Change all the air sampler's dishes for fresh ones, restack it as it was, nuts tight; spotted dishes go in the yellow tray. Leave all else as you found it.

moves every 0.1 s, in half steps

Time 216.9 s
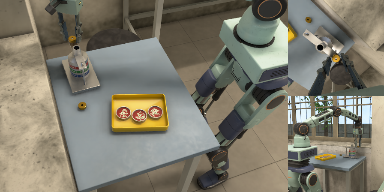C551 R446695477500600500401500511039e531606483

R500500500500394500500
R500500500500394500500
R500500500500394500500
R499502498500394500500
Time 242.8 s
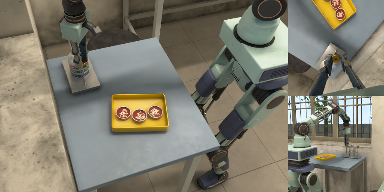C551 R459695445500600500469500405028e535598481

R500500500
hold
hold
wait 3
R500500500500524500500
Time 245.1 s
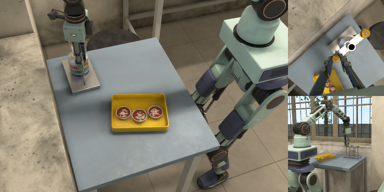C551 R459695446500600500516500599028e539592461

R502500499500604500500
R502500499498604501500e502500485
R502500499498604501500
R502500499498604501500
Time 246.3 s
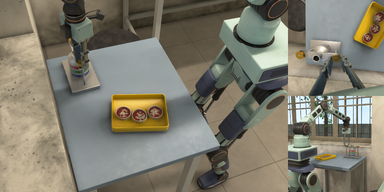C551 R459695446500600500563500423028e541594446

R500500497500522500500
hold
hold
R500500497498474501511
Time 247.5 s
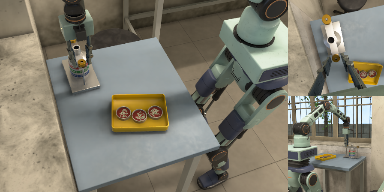C551 R459695446500600500586500551040e540592454

R500500500500394500500
R500500500500394500500
R500500500500396500500
R500500500501396502500
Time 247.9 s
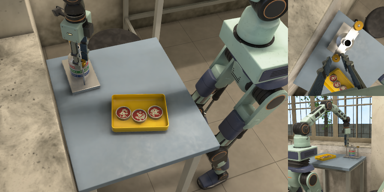C551 R459695445500600500523500597040e539592460

R500500500501396502500
R500500500502394499500
R498500501502394499500
R500500500500394500500
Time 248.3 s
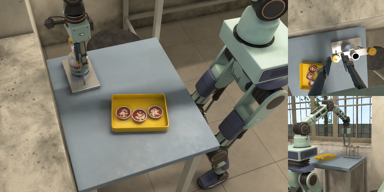C551 R459695445500600500446500584040e538592465

R502500499500394500500e494504532
R500500500500394500500
R498500501502394499500
R500500500502396499500
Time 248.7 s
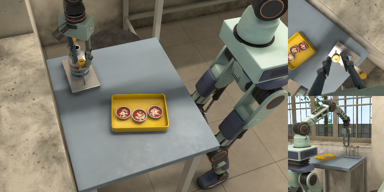C551 R459695445500600500402500519040e537594471

R500500500500396500500
R501500502500396500500
R501500502500394500500
R499500498500392500500
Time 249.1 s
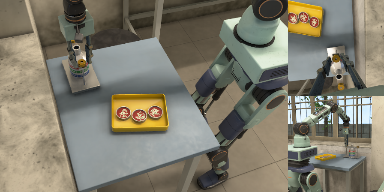C551 R459695446500600500418500443040e536595476

R500500500500396500500
R500500500500394500500
R500500500500402500500
R498500501500438500500
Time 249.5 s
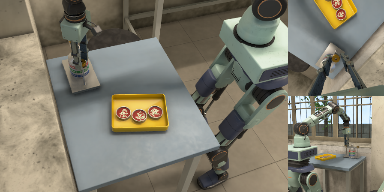C551 R459695446500600500477500403040e535598480

hold
hold
hold
R500500500500526500481
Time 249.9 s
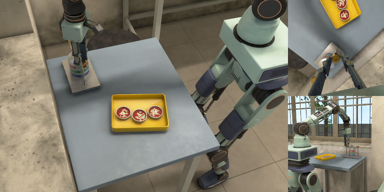C551 R459695446500600500479500402040e535598481

R500500500500554500500
R502500499500578500500
R500500500500596500500e505490485
R500500500500606500500
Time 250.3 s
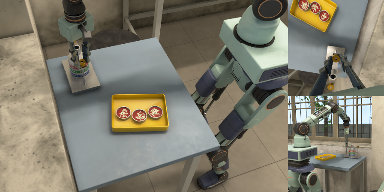C551 R459695446500600500425500434029e535596478

R500500500500606500500
R500500500500604500500
R500500500500604500500
R500500500500608500500
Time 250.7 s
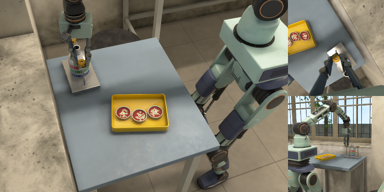C551 R459695446500600500400500508029e536594473

R500500500500606500500
R500500500500604500500
R500500500500606500500
R500500500500608500500
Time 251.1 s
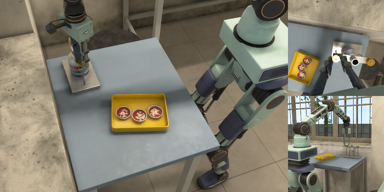C551 R459695446500600500436500577029e538593467

R500500500500606500500
R500500500500604500500
R500500500500604500500
R500500500498606501500
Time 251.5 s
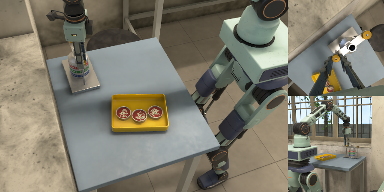C551 R459695446500600500511500599029e538592462

R500500500498606501500e505496482
R500500500500606500500
R500500500500606500500
R500500500498606501500
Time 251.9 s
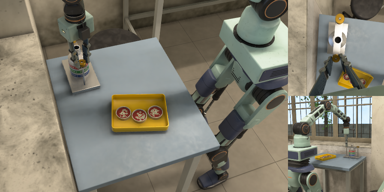C551 R459695446500600500579500561029e539592457

R500500500498606501500
R500500500500606500500
R500500500501606502500
R500500500501606502500
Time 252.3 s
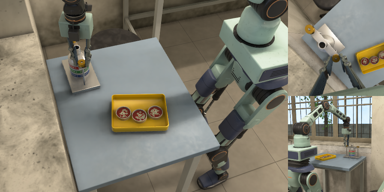C551 R459695446500600500599500485029e540593451

R500500500500606500500
R500500500500604500500
R500500500501598502500
R500500500501562502500
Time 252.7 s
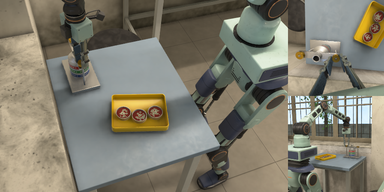C551 R459695446500600500563500422029e541594446

R500500500500520500500
hold
hold
R500500500500474500510
